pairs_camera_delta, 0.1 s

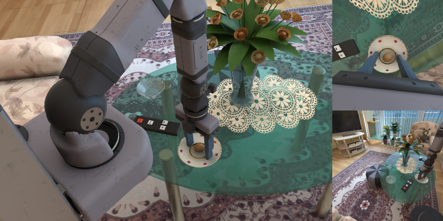R 105 120 1009, 13 68 72, 70 45 -55, 67. Camera 1355, -12 -69 -72

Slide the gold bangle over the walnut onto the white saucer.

position x=-1 y=-5 z=-5 rotation rx=+0.1 ry=+0.0 rz=+0.0 grip=+10
